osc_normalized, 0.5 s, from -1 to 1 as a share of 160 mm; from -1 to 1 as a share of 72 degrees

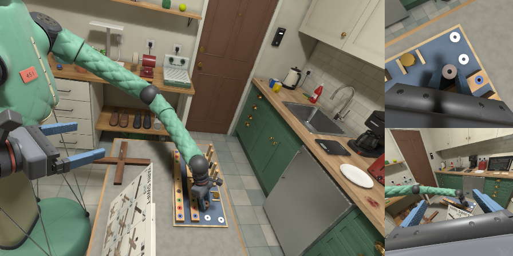R 464 -420 530, 70 69 -18, 71 -71 5, 110. L 892 -212 37, 34 -27 -90, -63 -78 0, 30. Camera 613 -803 872, 17 81 -57, 98 -6 21

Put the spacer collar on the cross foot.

[-0.002, 0.005, 0.002, 0.000, 0.000, 0.000, -1.00, -0.492, 0.292, 0.316, 0.000, 0.000, 0.000, 0.99]
